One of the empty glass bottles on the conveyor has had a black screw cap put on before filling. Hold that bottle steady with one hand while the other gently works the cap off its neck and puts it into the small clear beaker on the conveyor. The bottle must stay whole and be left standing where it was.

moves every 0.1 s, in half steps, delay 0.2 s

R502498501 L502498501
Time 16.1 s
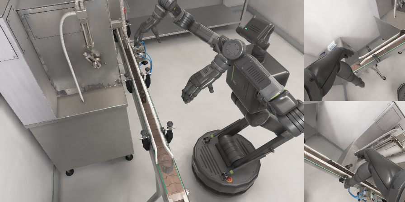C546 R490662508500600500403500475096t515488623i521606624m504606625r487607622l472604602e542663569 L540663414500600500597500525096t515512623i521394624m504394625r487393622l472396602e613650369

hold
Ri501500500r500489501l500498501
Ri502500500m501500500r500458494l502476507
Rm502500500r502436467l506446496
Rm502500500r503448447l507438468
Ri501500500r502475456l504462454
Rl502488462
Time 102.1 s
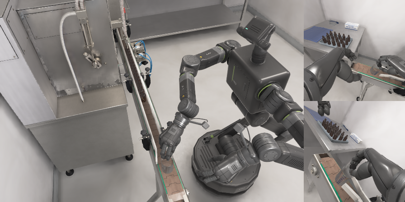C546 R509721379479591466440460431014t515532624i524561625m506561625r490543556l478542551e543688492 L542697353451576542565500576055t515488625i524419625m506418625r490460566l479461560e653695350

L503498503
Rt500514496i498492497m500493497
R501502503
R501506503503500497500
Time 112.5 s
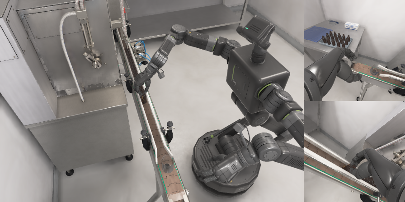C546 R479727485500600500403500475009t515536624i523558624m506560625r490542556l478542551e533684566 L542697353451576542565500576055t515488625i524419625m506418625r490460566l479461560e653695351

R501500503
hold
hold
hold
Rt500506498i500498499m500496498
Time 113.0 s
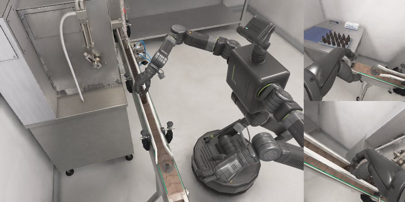C546 R479728485500600500403500475009t515535624i523558624m506560625r490542556l478542551e533684566 L542697353451576542565500576055t515488625i524419625m506418625r490460566l479461560e653695351

Rt500501500i500499500m500499500
Rt500499500i500501500m500501500
Rt500499500i500502500m500502500
Rt500498500i500503500m500502500
Rt500497500i500504500m500503500
Rt500491500i500510501m500509500r500500503l500499503
Rt500491500i500508501m500508500r500499504
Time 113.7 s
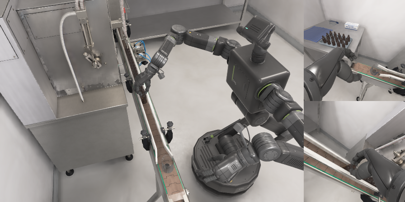C546 R479728486500600500403500475017t515532624i523562624m506564626r490542556l478542551e533684566 L542697353451576542565500576055t515488625i524419625m506418625r490460566l479461560e653695351

Ri500506501r501497504l501498506
Rr500499505
Rr500500504l500500503
Ri500501500r500500504l500500502
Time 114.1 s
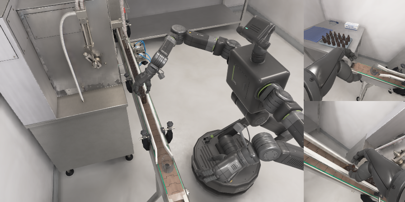C546 R479728486500600500403500475032t515524624i523570625m506571626r490540561l478539556e533684566 L542697353451576542565500576055t515488625i524419625m506418625r490460566l479461560e653695351

Rr500500502l500500502
Rr500500502
hold
Rr500500501
hold
R501496503t500496501i500503500m500503500
R503484503t500491501i500509500m500508500
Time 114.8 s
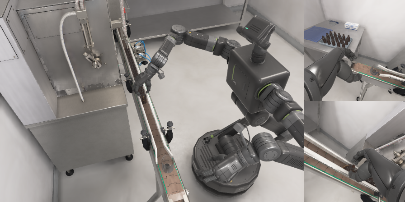C546 R479728486500600500403500475033t515523624i523570625m506571626r490540566l478540559e533684566 L542697353451576542565500576055t515488625i524419625m506418625r490460566l479461560e653695351

R503466503t500486500i500514500m500514500
R507442505t500483500i500517500m500517500e506468500
R510424508t500484500i500515500m500516500
R519414513t500489500
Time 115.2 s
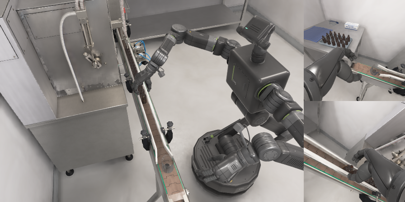C546 R480722486500600500403500475059t515510625i523584626m506584626r490540566l478540559e534681566 L542697353451576542565500576055t515488625i524419625m506418625r490460566l479461560e653695351

R526410518
R534414525
R540418529
R543434528
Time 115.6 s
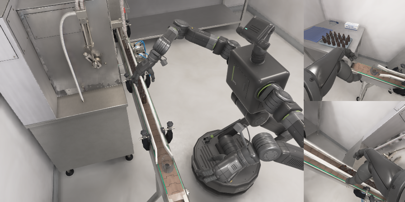C546 R484704489500600500403500475080t515499625i523593626m506594626r490540566l478540559e536674568 L542697353451576542565500576055t515488625i524419625m506418625r490460566l479461560e653695351

R538450524e519474519
R527468518
R519480513
R510490508
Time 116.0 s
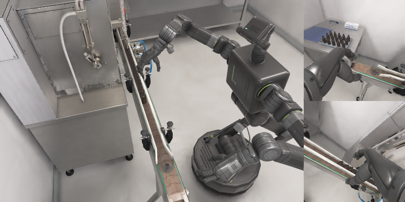C546 R492694493500600500403500475080t515499625i523593626m506594626r490540566l478540559e540669572 L542697353451576542565500576055t515488625i524419625m506418625r490460566l479461560e653695350

hold
hold
hold
hold
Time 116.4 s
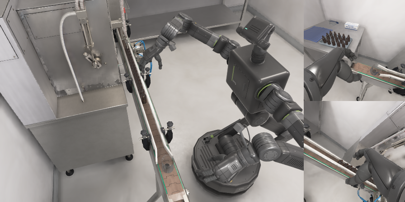C546 R493693494500600500403500475080t515499625i523593626m506594626r490540566l478540559e540669572 L542697353451576542565500576055t515488625i524419625m506418625r490460566l479461560e653695350

hold
hold
hold
hold
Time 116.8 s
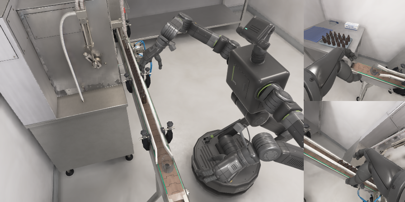C546 R493693494500600500403500475080t515499625i523593626m506594626r490540566l478540559e540669572 L542697353451576542565500576055t515488625i524419625m506418625r490460566l479461560e653695350

hold
hold
